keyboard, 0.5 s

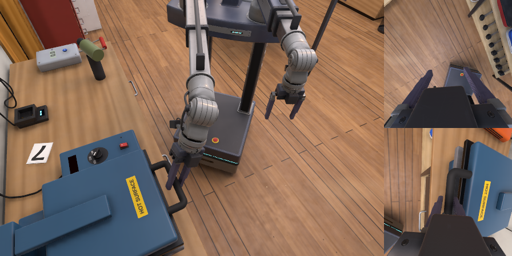R -52 630 316, -31 89 -34, -82 -43 -38, 26. L 318 657 602, 0 100 0, -100 0 1, 80. Camera 1596, 0 77 64, 100 1 0

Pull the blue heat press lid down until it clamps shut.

R> d2 r7 w2 k1 j3 z10 L> f1
